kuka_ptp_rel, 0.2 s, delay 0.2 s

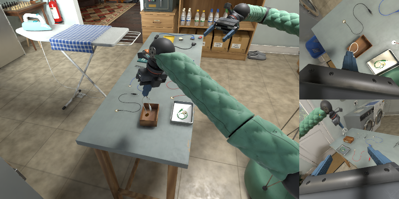R joints 61 78 -47 136 -105 39 26, 651 -257 1082, 68 62 -38, 65 -76 -6, 110. L joints 86 29 -73 81 -107 87 -8, 974 104 981, 33 -9 -94, -80 -55 -23, 0. Torso joints 535. Camera 880 693 1447, 10 -76 -65, -99 -10 -4

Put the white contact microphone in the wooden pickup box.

L: PTP_REL {A1 0.00, A2 0.04, A3 0.01, A4 0.10, A5 0.01, A6 0.03, A7 0.06}
